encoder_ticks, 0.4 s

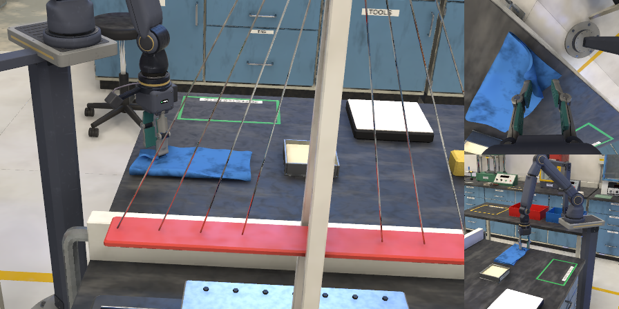R joints 12 41 11 126 -28 16 -62, 440 -10 851, 0 0 -100, -100 6 0, 36. Camera 1433 -734 1467, -64 61 -46, 68 74 3
2179,2510,2178,3476,1729,2233,1342,36

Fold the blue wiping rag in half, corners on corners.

2234,2417,2243,3484,1794,2321,1343,36
